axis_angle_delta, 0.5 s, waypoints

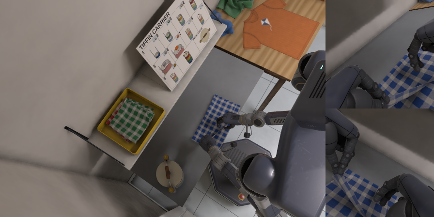R 283 -45 65, 22 28 -93, 96 13 26, 27, tips 15 26 124, 23 67 126, 6 67 125, -10 40 66, -21 39 60. L 304 74 83, 7 -21 -98, -93 34 -14, 0, tips 14 -42 126, 24 -45 124, 8 -49 127, -10 -43 56, -22 -42 51. Base. Camera 206 372 1484, 29 -21 -93, -82 -56 -13

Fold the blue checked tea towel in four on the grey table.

right position: -0.1 0.6 -3.0; rotation: 0.65 -0.74 0.16 1.0; gripper: 2.7; thumb: 0.0 0.0 0.0; index: 0.0 0.0 0.0; middle: 0.0 0.0 0.0; little: 0.0 0.0 0.0
left position: 0.0 0.0 0.0; rotation: 0.54 0.16 -0.82 0.2; thumb: 0.2 -1.9 -0.7; index: -0.2 0.6 -0.2; middle: -0.2 0.9 -0.5; ring: 0.0 0.0 0.0; little: 0.0 0.0 0.0
base: 0.0 0.0 0.0
